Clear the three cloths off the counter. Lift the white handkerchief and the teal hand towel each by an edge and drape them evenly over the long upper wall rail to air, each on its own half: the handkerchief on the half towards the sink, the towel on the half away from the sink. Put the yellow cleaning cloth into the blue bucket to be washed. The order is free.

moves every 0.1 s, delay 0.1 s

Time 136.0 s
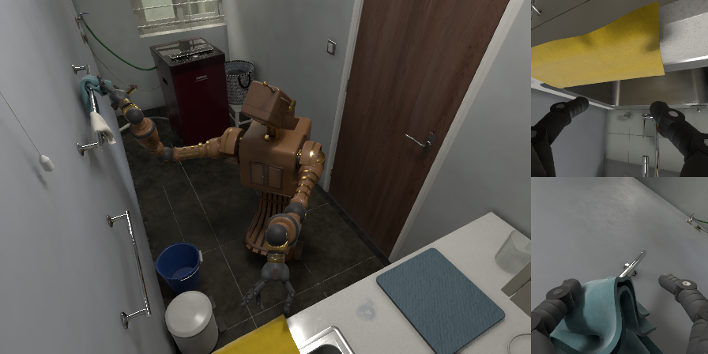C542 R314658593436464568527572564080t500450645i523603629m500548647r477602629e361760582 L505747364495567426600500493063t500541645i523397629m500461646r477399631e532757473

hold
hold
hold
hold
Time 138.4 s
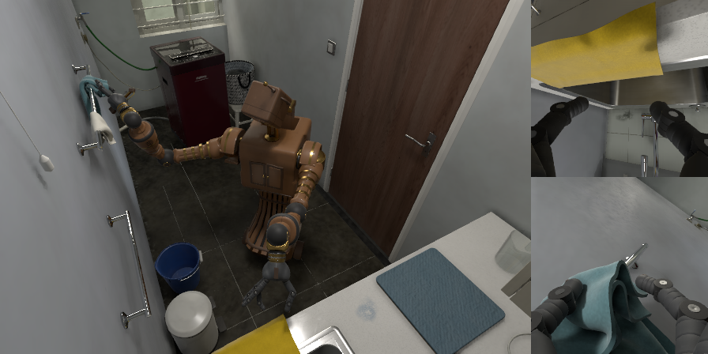C542 R312661589436464568527572564054t500452645i523603629m500523647r477602629e362761580 L506747364495567426600500493063t500541645i523397629m500461647r477399631e532757473

Rm500495500 L498500500
Rm500495500 L499500500
Rm500495500
Rm500495500
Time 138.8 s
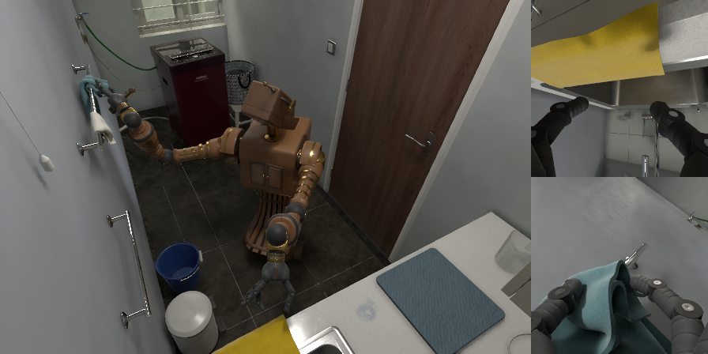C542 R312661589436464568527572564048t500452645i523603629m500518647r477602629e362761580 L505747364495567426600500493063t500541645i523397629m500461647r477399631e532757473

Rm500495500 L500500500
Rm500494500 L501500501
Rm500494500
Rm500494500 L501499500
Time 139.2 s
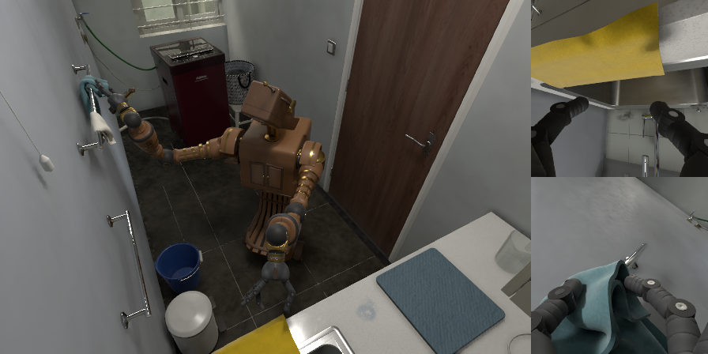C542 R312661589436464568527572564042t500452645i523603629m500512647r477602629e362761580 L505747364495567426600500493063t500541645i523397629m500461646r477399631e532758473

Rm500494500
Rm500494500
Rm500494500
Rt500501500m500495499
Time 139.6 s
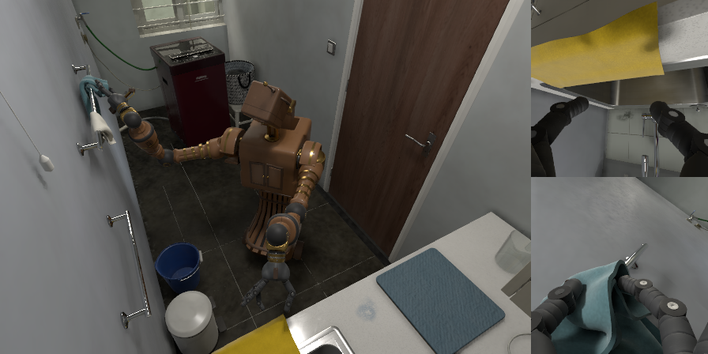C542 R312661589436464568527572564036t500452645i523603629m500505647r477602629e362761579 L505747364495567426600500493063t500541645i523397629m500461646r477399631e532757473

Rt500512499i500497503m500486492r500498502
Rt500521497i500494505m500476484r500496503
Rt500526495m500472480r500494505
Rt500522496i500494505m500479487r500494505
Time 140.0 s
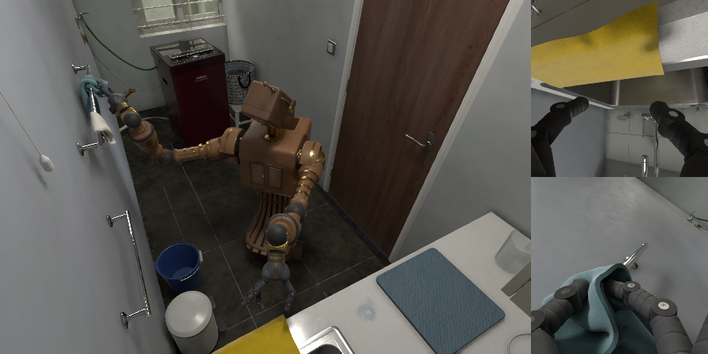C542 R312661589436464568527572564007t500463644i523599632m500487638r477600631e362761579 L505747364495567426600500493063t500541645i523397629m500461646r477399631e532757473

Rt500519496i500494505m500486492r500494505
Ri500493505r500493505
Rt500520495i500493505m500486490r500493504
Rr500493504
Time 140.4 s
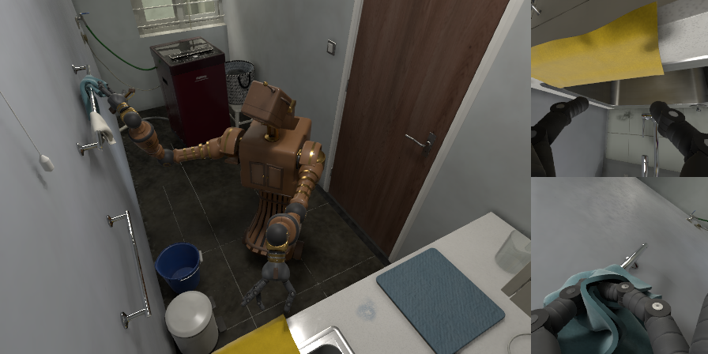C542 R312661589436464568527572564002t500466644i523592638m500486638r477592637e362761579 L505747364495567426600500493063t500541645i523397629m500461646r477399631e532757473

Ri500495503r500493504
Rr500494503
Rr500495503
Ri500496502r500495503
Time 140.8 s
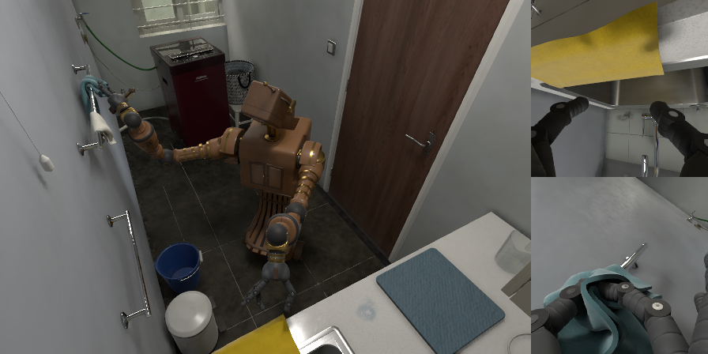C542 R312661589436464568527572564002t500466644i523586641m500486638r477584641e362761579 L505747364495567426600500493063t500541645i523397629m500461646r477399631e532757473

hold
Ri500496502r500495503
Ri500497502
R501500501i500497501
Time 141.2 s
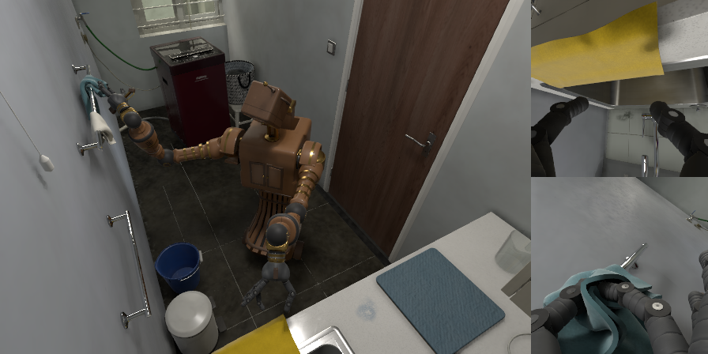C542 R312661589436464568527572564002t500466644i523583643m500486638r477580644e362761579 L505747364495567426600500493063t500541645i523397629m500461647r477399631e532757473

R507502504
R512504507
R513505508i500498501
R513506509
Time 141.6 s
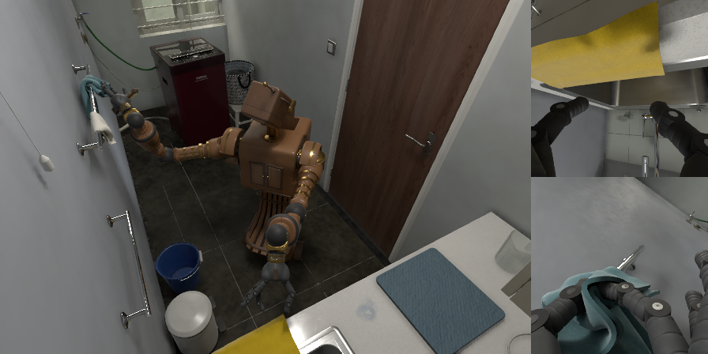C542 R315662590436463568527572564002t500466644i523580644m500486638r477578645e361762584 L505747364495567426600500493063t500541645i523397629m500461647r477399631e532757473

R512509507i500498501
R511511504
R509512503
R507511504
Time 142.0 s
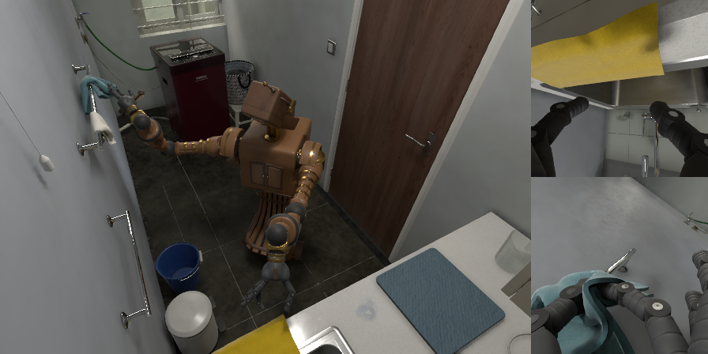C542 R320667593436463568527572564002t500466644i523578645m500486638r477578645e361761598 L505747364495567426600500493063t500541645i523397629m500461647r477399631e532757473

R505506503e502488525 L500499501
R502502502e501497506
hold
hold
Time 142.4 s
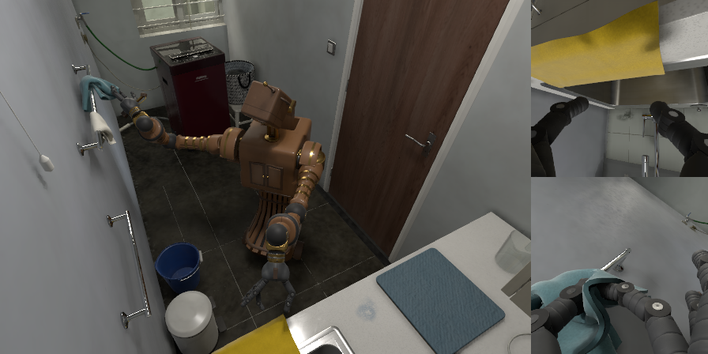C542 R322669593436463568527572564002t500466644i523578645m500486638r477578645e361756610 L505747363495567426600500493063t500541645i523397629m500461646r477399631e531758472

L501497503
L499498502
R500499500
R499500500
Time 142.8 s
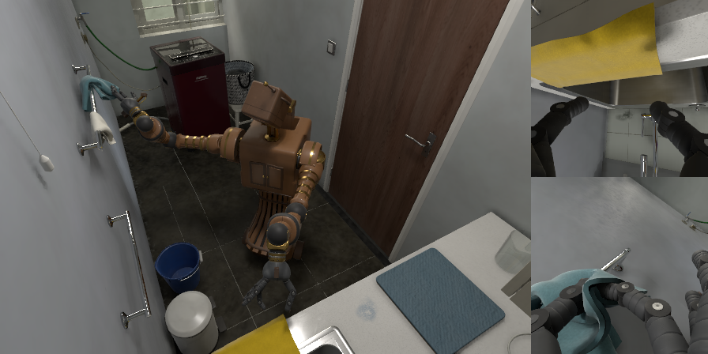C542 R322669594436463568527572564002t500466644i523578645m500486638r477578645e362755611 L506747364495567426600500493063t500541645i523397629m500461646r477399631e532758473

hold
L500498501
L500498502
R501499500 L501499501
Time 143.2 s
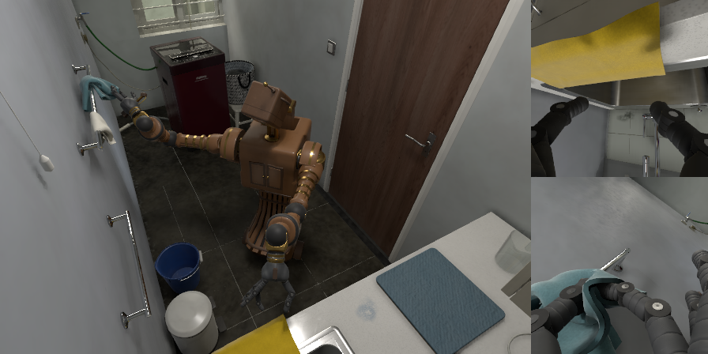C542 R322669595437463568527572564002t500466644i523578645m500486638r477578645e362753613 L505747364495567426600500493063t500541645i523397629m500461646r477399631e531757473

R500500497 L502501499
hold
hold
R500499501 L502498501
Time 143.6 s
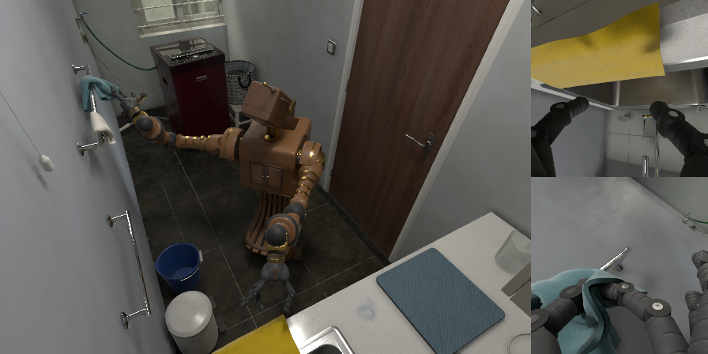C542 R322669594436464568527572564002t500466644i523578645m500486638r477578645e362755611 L505747364495567426600500493063t500541645i523397629m500461647r477399631e531757473

R500500500 L500499501
R501502500
R503502502e507472532 L500500500
R504501503500501500500e507475525 L501498501
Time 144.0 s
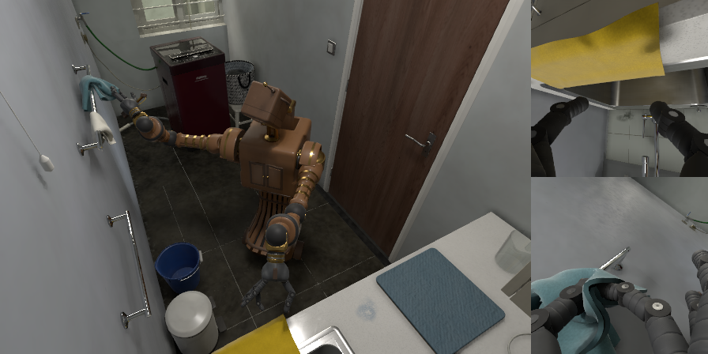C542 R322670594436463568527572564002t500466644i523578645m500486638r477578645e362753613 L505747364495567426600500493063t500541645i523397629m500461647r477399631e532758473

R503500501e503490509
hold
hold
hold
